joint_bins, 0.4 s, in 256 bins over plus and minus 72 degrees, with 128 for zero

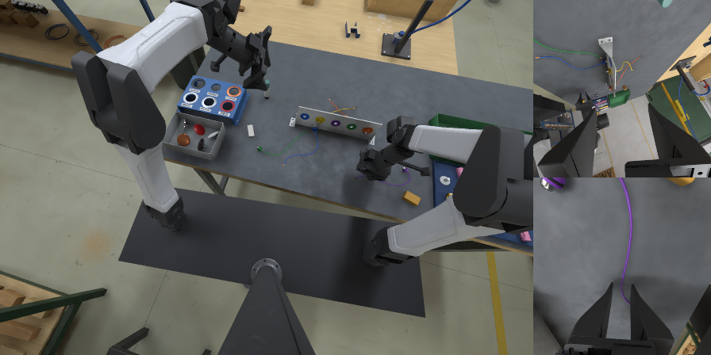R joints -3 11 130 37 80 -81, 332 -326 17, 5 17 -98, -98 20 -1, 26. L joints 15 22 74 51 46 -67, 500 93 239, 20 -77 -60, 96 4 27, 75. Camera 9 9 680, 36 6 -93, 16 -99 0

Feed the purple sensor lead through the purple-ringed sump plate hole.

128 129 129 126 128 128 74 128 128 128 128 128 128 255
